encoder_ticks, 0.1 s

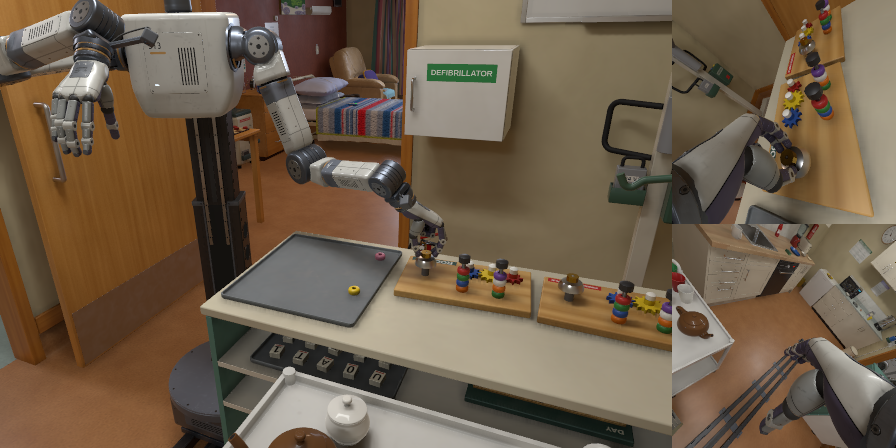R joints 88 13 -76 86 -128 90 -112, 625 20 448, 0 0 -100, 100 0 0, 96, tips 15 -12 123, 21 106 124, 4 106 125, -13 107 122, -28 104 102. L joints 5 17 42 83 -21 -79 60, 344 660 88, 1 0 -100, 19 -98 1, 27, tips 14 -26 124, 24 -67 125, 6 -68 125, -10 -40 62, -21 -39 58. Torso joints 914. Base. Camera 1474 485 640, -92 -5 -39, -4 100 -2
3053,2200,1183,3026,596,3075,771,96,15,-12,123,21,106,124,4,106,125,-13,107,122,-28,104,102,2103,2244,2522,2996,1804,1152,2729,27,14,-26,124,24,-67,125,6,-68,125,-10,-40,62,-21,-39,58,914,0,0,2048

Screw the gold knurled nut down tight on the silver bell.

3054,2200,1183,3026,597,3076,770,96,15,-12,123,21,106,124,4,106,125,-13,107,122,-28,104,102,2232,2245,2535,2870,1645,1018,2971,27,15,-25,124,24,-68,125,6,-68,125,-10,-40,63,-21,-39,60,913,0,0,2048
